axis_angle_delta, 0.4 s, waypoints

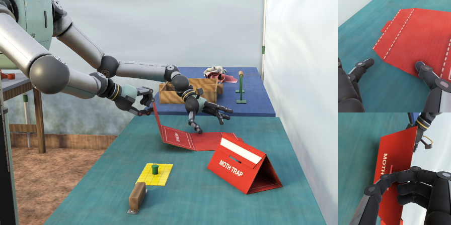R 510 58 949, 69 53 -50, 39 31 87, 0, tips 0 0 145, 23 11 108, 0 11 109, -23 11 108. L 726 205 849, 56 -55 -62, -80 -56 -22, 83, tips 0 52 145, 23 -103 129, 0 -49 147, -23 -103 129. Base. Camera 767 -1473 1319, -12 96 -24, 99 12 -2

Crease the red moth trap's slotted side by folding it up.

right position: 6.0 1.1 3.9; rotation: -0.03 0.99 -0.12 0.2; thumb: 0.0 0.0 0.0; index: 0.0 0.0 0.0; middle: 0.0 0.1 0.0; ring: 0.0 0.0 0.0
left position: 0.0 0.1 -0.4; rotation: 0.66 -0.53 -0.53 1.1; gripper: 8.0; thumb: 0.0 -0.3 0.1; index: 0.0 0.0 0.0; middle: 0.0 0.0 0.0; ring: 0.0 0.0 0.0
base: 0.0 0.0 0.0
